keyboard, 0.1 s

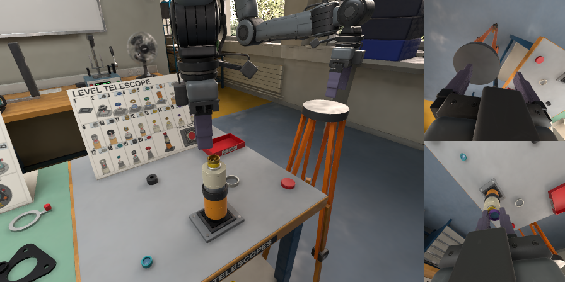R -25 202 380, 0 100 0, -18 0 98, 25. L 383 194 663, 0 100 0, -68 0 -74, 94. Base. Camera 1272, -2 48 88, 100 4 0

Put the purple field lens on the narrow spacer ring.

R> d5 f2 s2 q2 x4
